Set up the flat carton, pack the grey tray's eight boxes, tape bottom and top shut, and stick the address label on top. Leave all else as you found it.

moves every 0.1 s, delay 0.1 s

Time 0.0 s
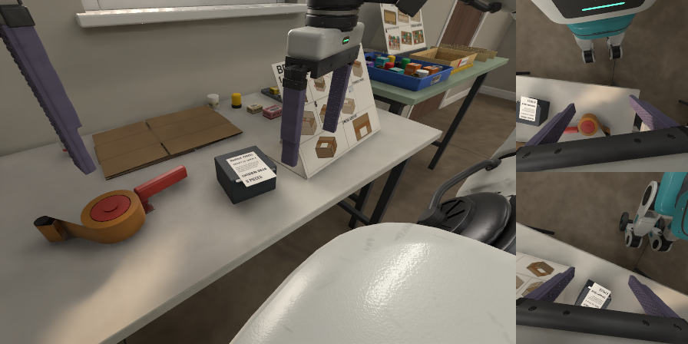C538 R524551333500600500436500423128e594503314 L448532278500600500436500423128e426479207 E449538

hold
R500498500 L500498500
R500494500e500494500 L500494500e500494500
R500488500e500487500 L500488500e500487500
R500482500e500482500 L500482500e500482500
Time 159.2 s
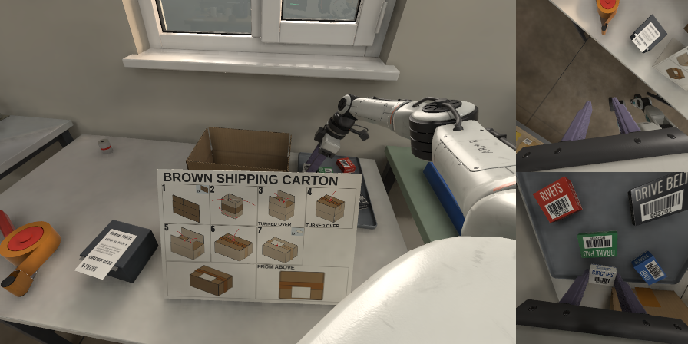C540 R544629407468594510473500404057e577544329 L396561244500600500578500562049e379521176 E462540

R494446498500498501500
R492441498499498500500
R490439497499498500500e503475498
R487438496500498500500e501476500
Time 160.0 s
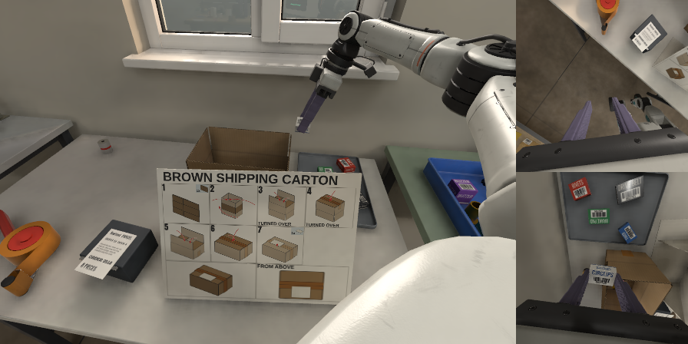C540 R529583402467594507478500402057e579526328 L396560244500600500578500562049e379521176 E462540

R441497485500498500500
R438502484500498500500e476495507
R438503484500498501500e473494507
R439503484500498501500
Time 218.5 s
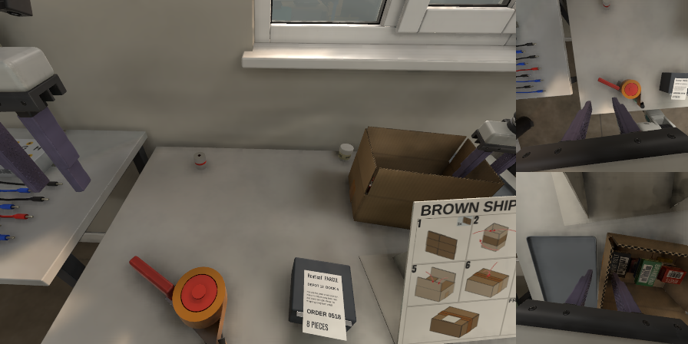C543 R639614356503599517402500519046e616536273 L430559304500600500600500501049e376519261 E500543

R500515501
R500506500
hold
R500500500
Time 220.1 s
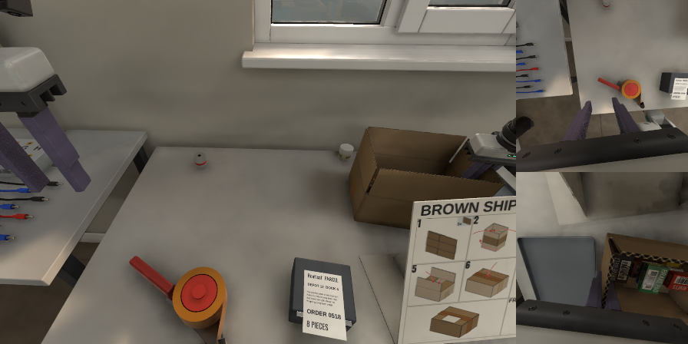C543 R639616356503598517402500519003e616538273 L430559304500600500600500501049e376519261 E500543

R484499499
R477499499
R469499500
R464499500500498501500e503493497
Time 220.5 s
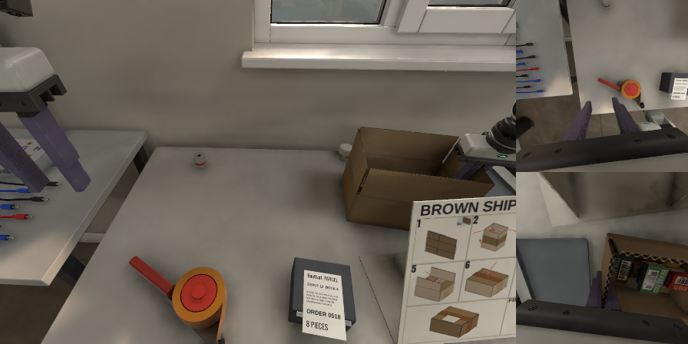C543 R630616356504598517402500520003e618537270 L430559304500600500600500501049e376519261 E500543

R459499499
R456499499500497501500
R455499500500497500500
R455499500500497500500
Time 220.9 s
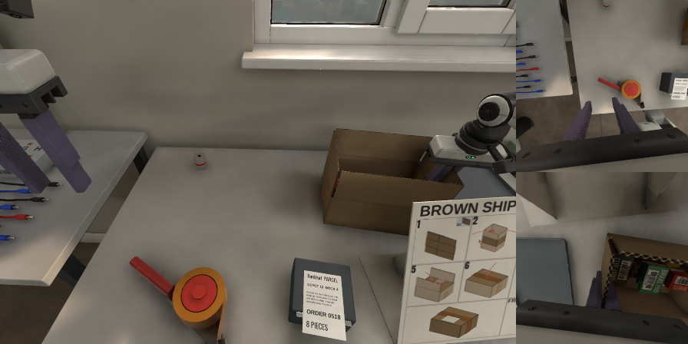C543 R611617355503598517401501517003e618535271 L430559304500600500600500501049e376520261 E500543

R456499499500497501500e495496506
R456499499500497501500e492495506
R456499500500497501500e491496508
R456499500500497500500
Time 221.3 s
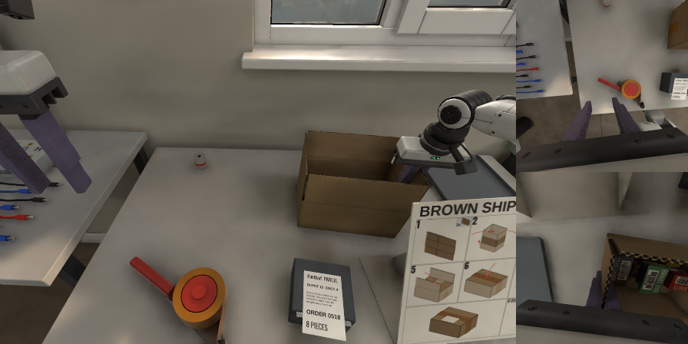C543 R590617355502598517401500513003e615534274 L430559304500600500600500501049e376520261 E500543

R456499499500497500500
R456499499500497501500
R456499499500497501500
R456499499e482498514
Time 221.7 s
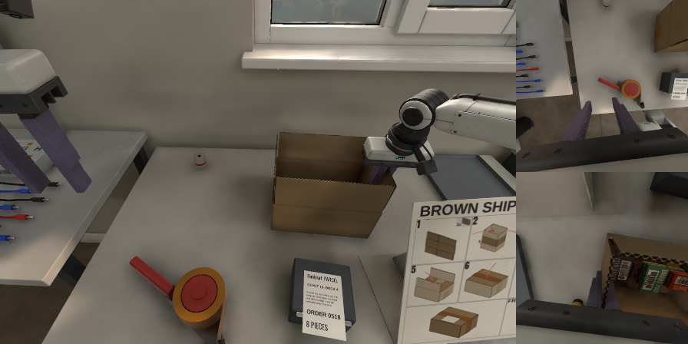C543 R570617355502598518400500509003e608534280 L430559304500600500600500501049e376520261 E500543

R456499499500497500500e481496513
R456499499500497500500e479499514
R456499499500497501500e478498513
R456499500500497501500e476499513 Le500503501
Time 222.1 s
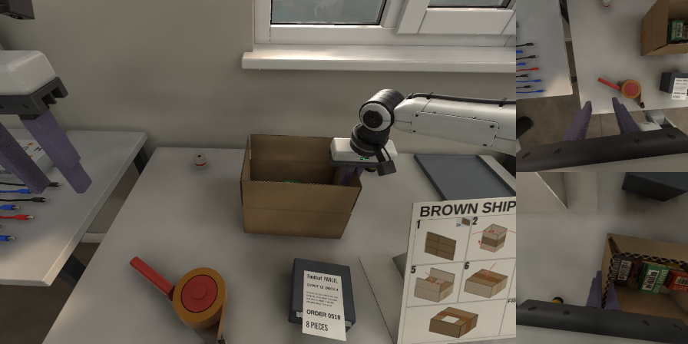C543 R551616355501598518400500506003e599532286 L430559304500600500600500501049e376519261 E500543

R457499500500497500500
R456499499500497500500
R457499499500497501500
R458499499500497501500
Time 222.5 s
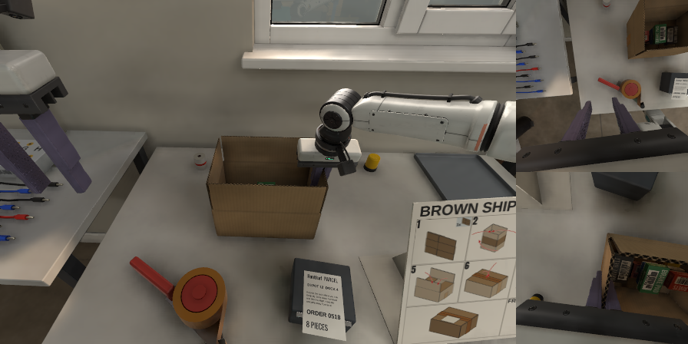C543 R532617355501598518400500503003e587534292 L430559304500600500600500501049e376520261 E500543

R463499499e473500508
R468499498e477498506
R474499498500499500500
R479499499
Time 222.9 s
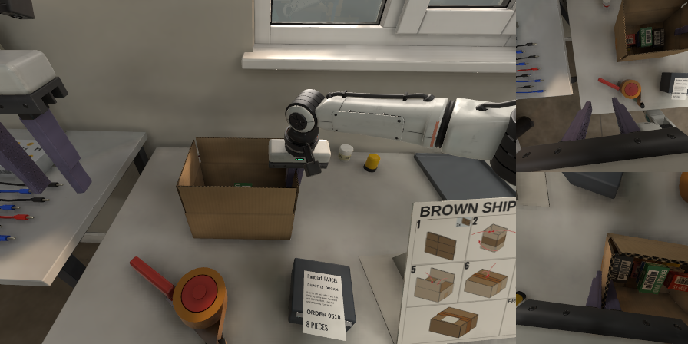C543 R519617354500598518400500502003e576534295 L430559304500600500600500501049e376520261 E500543

R485499499
R490499499500499501532
R495499500
hold
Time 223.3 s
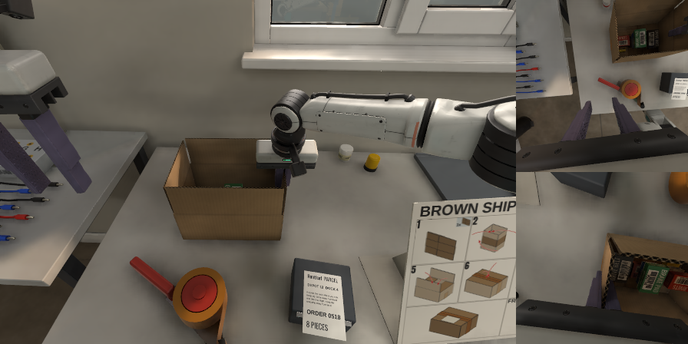C543 R515617354500598518400500501008e572535296 L430559304500600500600500501049e376520261 E500543

R500499499500500500500
hold
hold
hold
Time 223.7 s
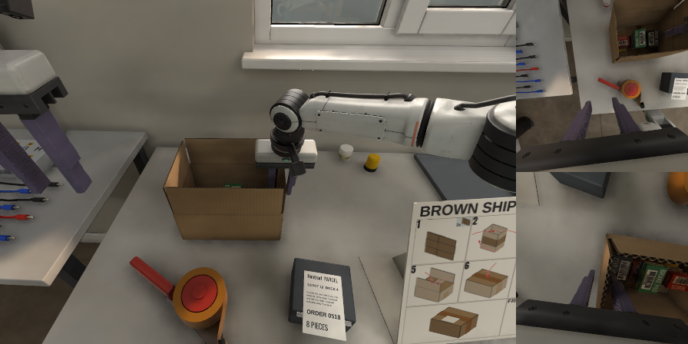C543 R515616354500598518400500501035e573535296 L430559304500600500600500501049e376520261 E500543

hold
R500489500
R500475501
R500457501
R500446499e502470497
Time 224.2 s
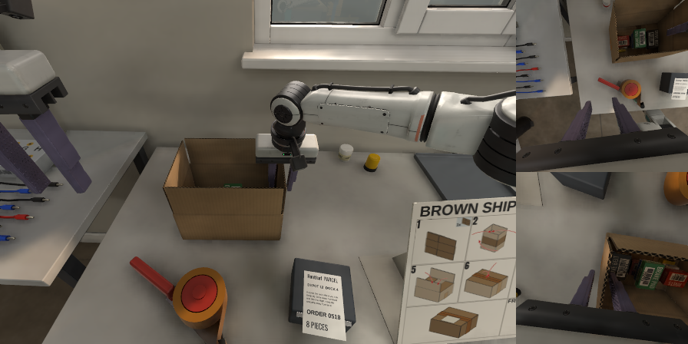C543 R515606354500598518400499501035e573530295 L430559304500600500600500501049e376520261 E500543

R500443500500497499500 L501501502e500496499
R501449502501493499494 L502502505501499500508e502493500
R502465504501484499500 L506504511501499499500
R504481505502476499488 L509507517502498498515
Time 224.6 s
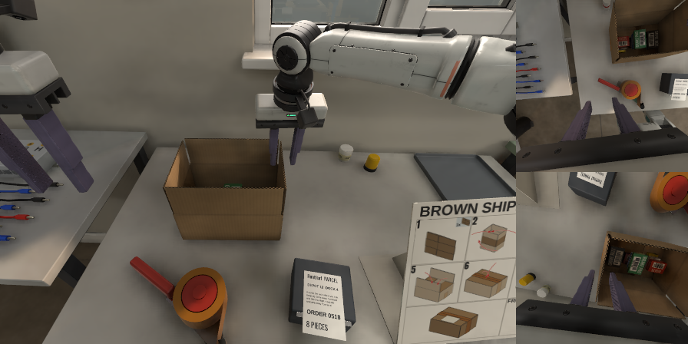C543 R516585355499598519400500493035e574519294 L431560306500600501600500502049e377519262 E500543

R504490506503472499500 L510509521502498498500
R503494506504470498485 L510510522503498498508
R503496506505469498500 L511510522503498498500
R502497505505468499494 L511510522503498499509
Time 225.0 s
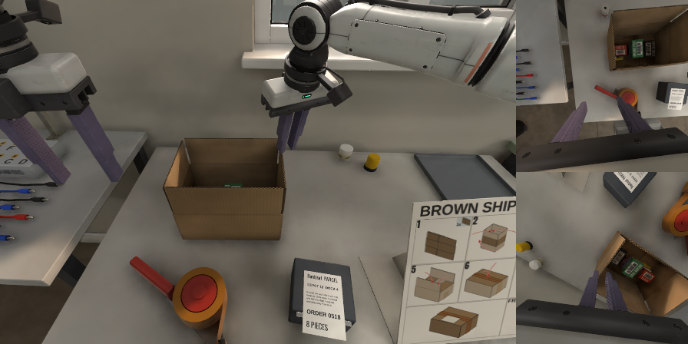C543 R517581357492597522413504451018e579520293 L436564315503600504600497505072e380520267 E500543

R502497503505468500500e515502496 L511511522503499499500
R502497502506469500496 L511511522503499499512
R502497502508469500500 L511511521503499499500
R501498501508469500495 L512511521503500499517
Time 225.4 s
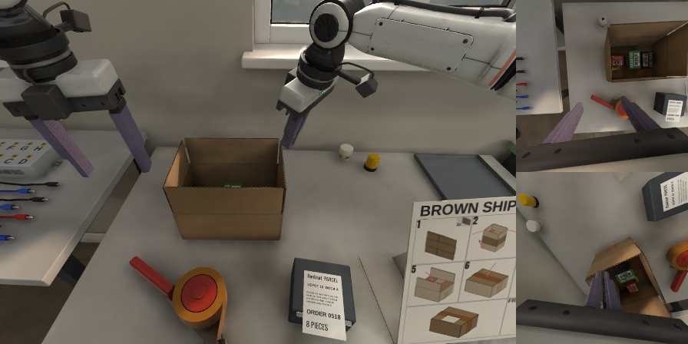C543 R518579359480595525450512414005e587522291 L441569326505600508600495507093e384521272 E500543

R502498500509470500500 L512511521504501499500e508502509
R502499500510470500500 L512511521504502499517e509500509
R501500499511470500500 L512509521504503500500
R501501498511471500500 L513507522504504500500
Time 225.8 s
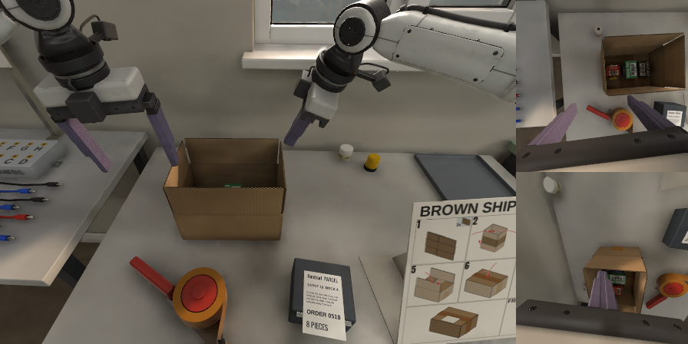C543 R519579359470592527488524404000e594526288 L446574334506599512600494504127e388522277 E500543

R502502497512471499500e518508491 L513507522504504501500
R503502496514471499500 L512506523504503501500
R503503495514472499500 L512506523504503501500
R503505495515472499500 L511506523505502502500
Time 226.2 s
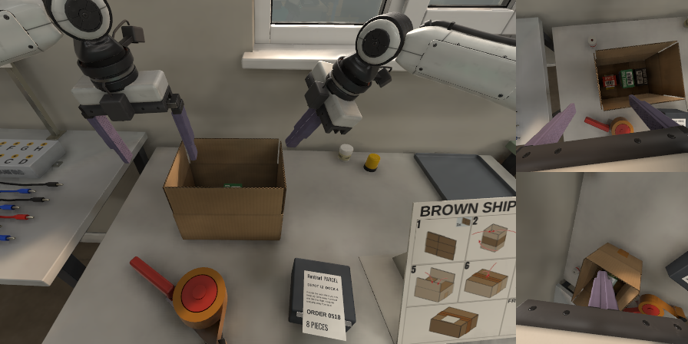C543 R520580357459587528530542414000e601530285 L452577344505598517600495499127e395523282 E500543

R504507494516472498500 L511507523505501502500
R504507492517473497500 L511508523504501501500
R504509491517473497500e515510489 L510509522504500501500
R504511491517474497500 L510509522504499501500
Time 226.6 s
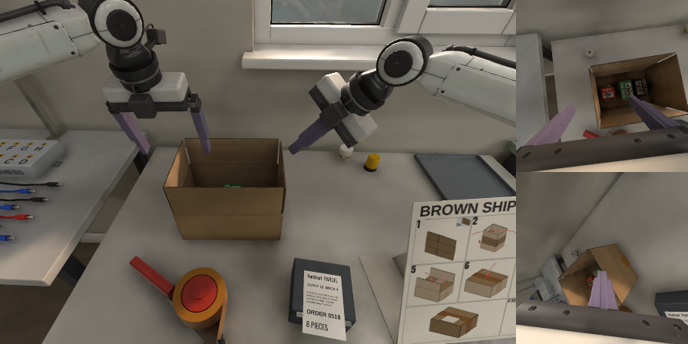C543 R521583354450581530561558446000e608536280 L456580354503597522600497496127e402525287 E500543

R505512490517475496500 L510510521504499501500
R505512489517476496500 L510511520504499501500
R503510491514481497500 L508509515503499501500
R502507494509487498500 L505506510503499501500
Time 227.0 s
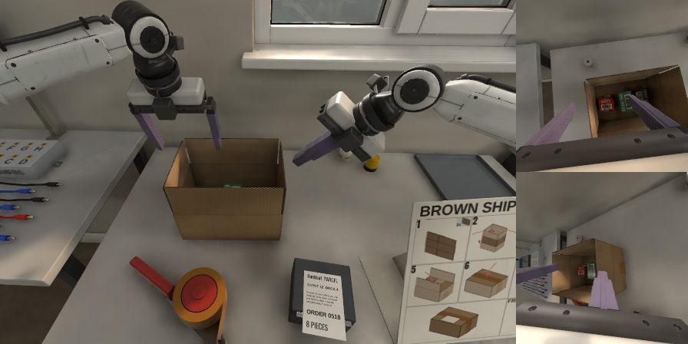C543 R523588349443576530578562491000e614541275 L461585363501596528600499498127e409527290 E500543

R501504497504493499500 L502503505
hold
R500500500500500500500
hold
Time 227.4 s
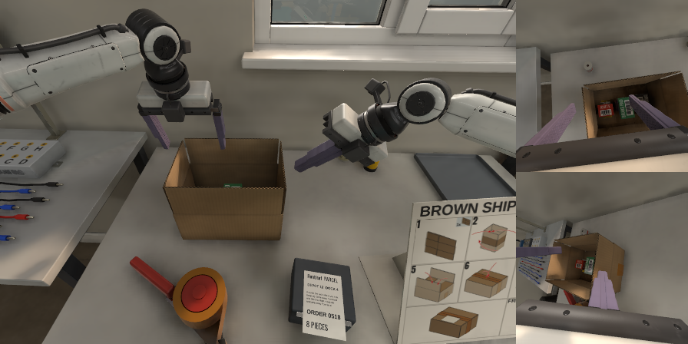C543 R524589349442576530579561499000e615542274 L462586364500596529600500499127e409527291 E500543

R500501500 L500501500
R498506500 L501506500
R496512500 L502512500e500501500
R494519501 L505518500
R491522501 L508521500
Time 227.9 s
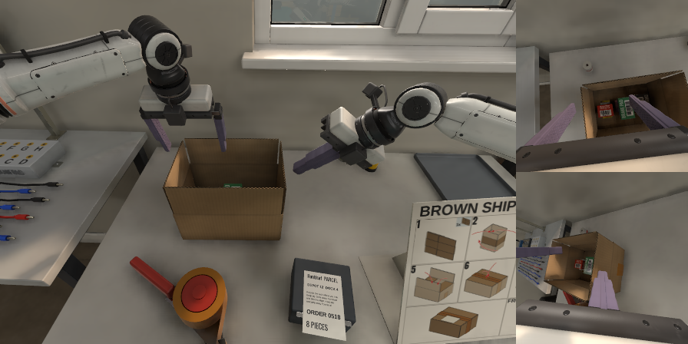C543 R522594349442576530579561498000e614544275 L463591365501596529600500498127e410529291 E500543

R487517501500499500500 L511518500
R485509501 L513511500
R482505501e490499509 L515505500
R478506500 L517504500
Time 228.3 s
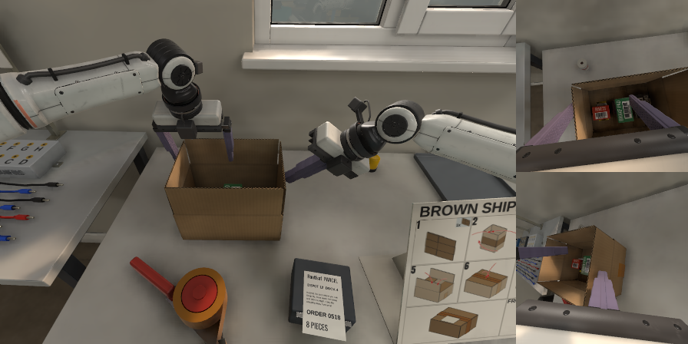C543 R517599349441576529579562499000e610546278 L467596364500596530600500499128e414531293 E500543

R474511500 L519506500
R472516500 L520509500
R476521500 L522515499
R480522500 L522520500
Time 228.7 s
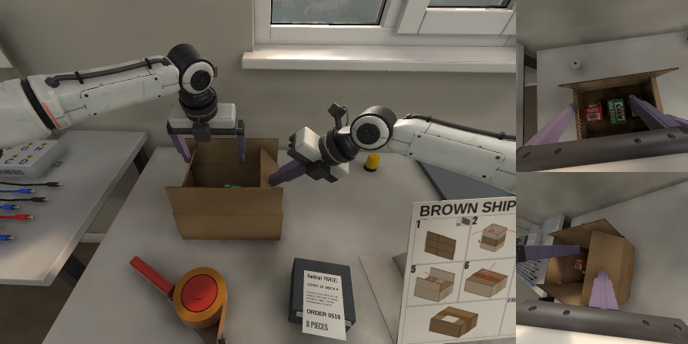C543 R507604350442576529579561499000e603548282 L475598365499596530600501499128e420533295 E500543

R486519500 L519526500
R490512499 L515529500
R497497499 L510527500
R501481498500500500500 L505522500e505509501
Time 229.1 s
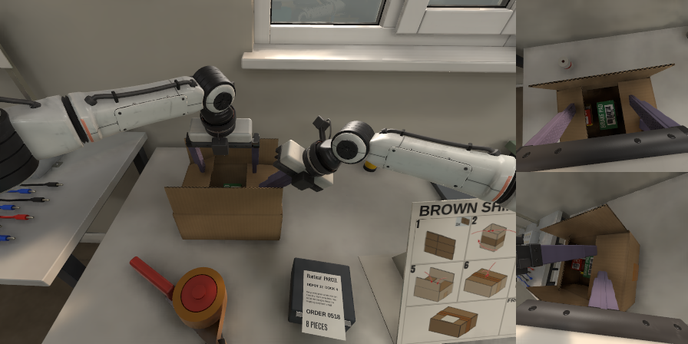C543 R502609350442576530579561499000e601550283 L482608364499596530600501498127e426538296 E500543

R500463492502502500500 L503513500e503503501
R498452485504503500500
R489454473506504500500
R480461464507505500500e504478500
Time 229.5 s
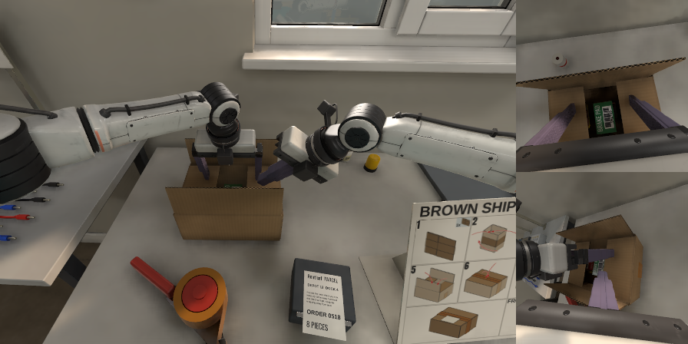C543 R502593344443574535579561499000e605542282 L483612365500595530600501499127e426539296 E500543

R474478459505504500500e494488505
R472496460502503500500e487499509
R475513475
R482523493
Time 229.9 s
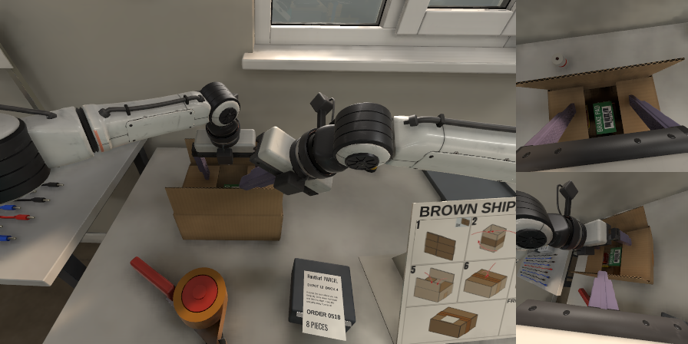C543 R490586327445572543579561499000e600540286 L483612365500595530600500499127e426539296 E500543

R490521512
R496515525
R498511533
R500510537
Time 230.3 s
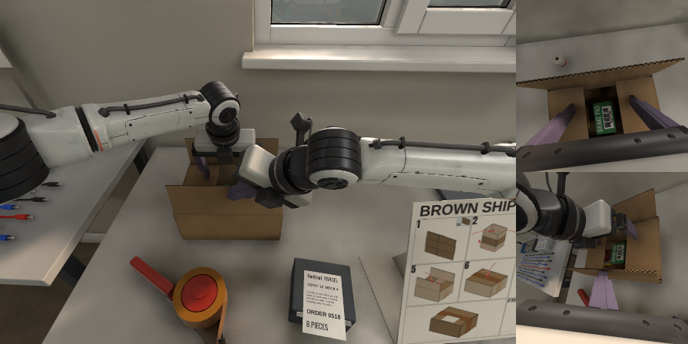C543 R486594333445572542579561499000e596544288 L483612365500595530600500499127e426539296 E500543

R501516536
R501521534
R501526529
R501528524
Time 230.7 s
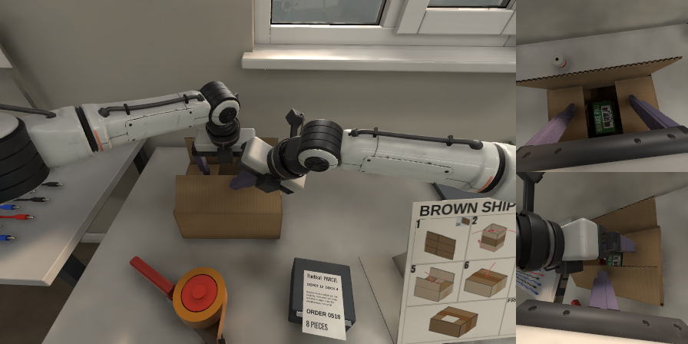C543 R486603348445572541579561499000e592547289 L483612365500595530600500499127e426539296 E500543

R501525517
R502519511
R502512506
hold
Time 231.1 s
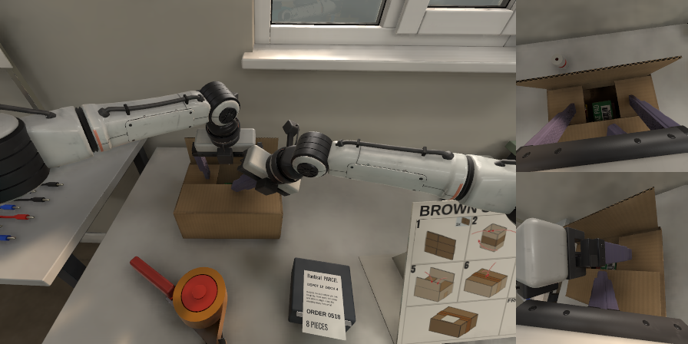C543 R486609352444572542579562499000e589551289 L483612365500595530600500499127e426539296 E500543

hold
L499493500499500500460
L499479501499500499460
L499457504499500496460
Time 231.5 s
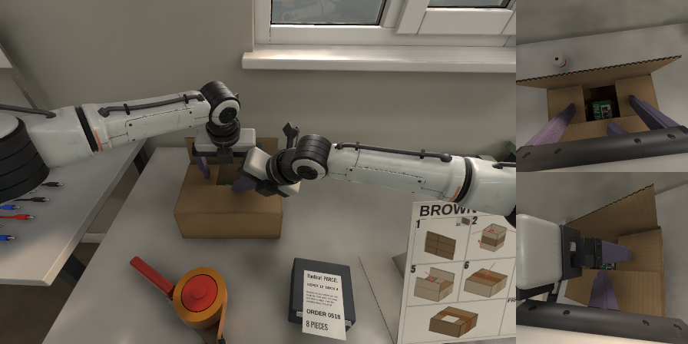C543 R486610352444572542579562499000e590551289 L483610365500595530600500498127e426537296 E500543

L498444507499500492460
L495443514500500486460
L492451524500500482460e484487495
L489467536499500481460
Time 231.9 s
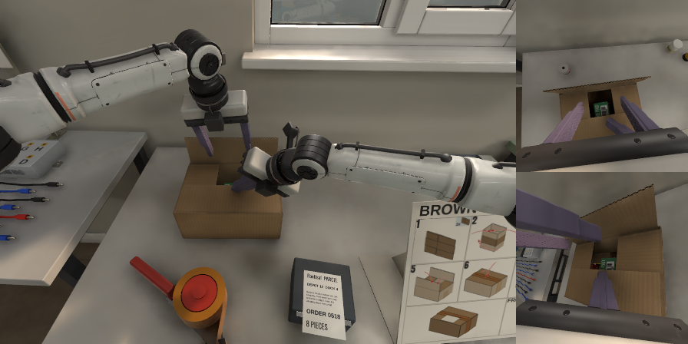C543 R486610352444572542579562499000e590551289 L481584371519594529598480498067e420530295 E500543

L489483544499500480460
L492503539500500479460
L496516529500500478460
L500527515500499481460
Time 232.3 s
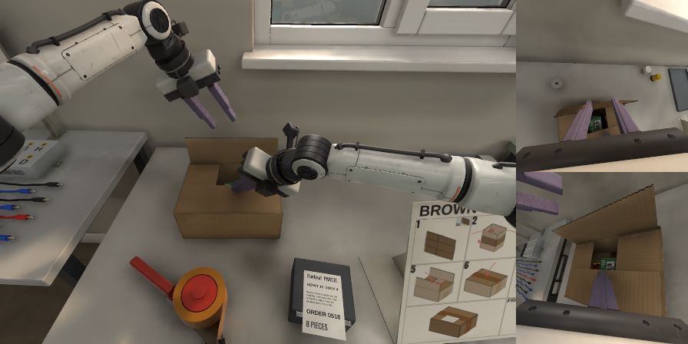C543 R486610352444572542579562499000e590551289 L478582386548583527587450499047e425535296 E500543

L502533501501499485500
L501528486501500492471
L500519474500500497500e458519483
L500512467
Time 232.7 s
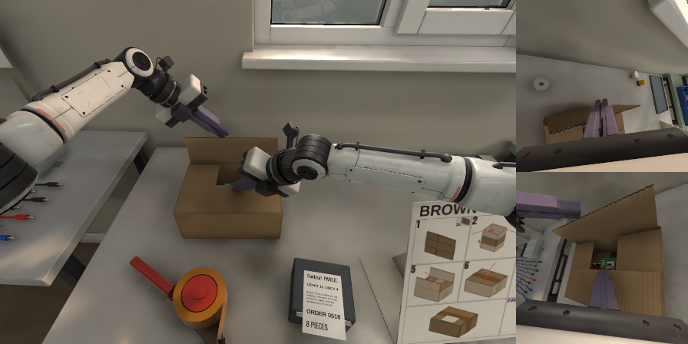C543 R486610352444572542579562499000e590551289 L478593383559576529579439499004e413546292 E500543

L500513463
L501517463
L502523465
L502528470
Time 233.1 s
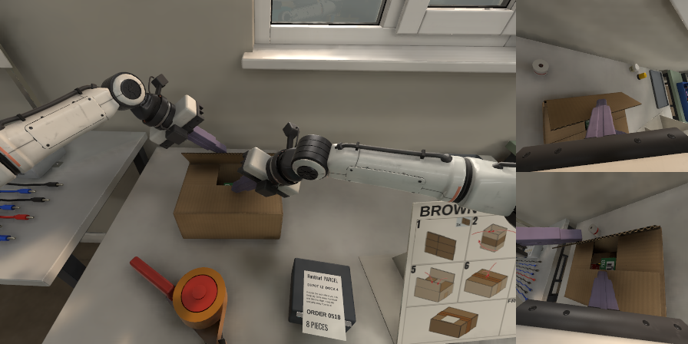C543 R486610351444572542579562499000e590551289 L478598369559575530579439499000e398552283 E500543

L501533477498501500500e489511489
L501531484
L501524490
L500515494
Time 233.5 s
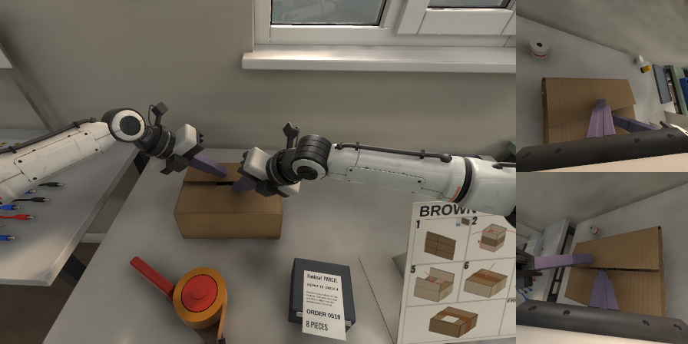C543 R486610352444572542579562499000e590551289 L478609361560574530578438499000e395556279 E500543

L500509497
hold
hold
R502502503 L500505498
R502498502 L500501499
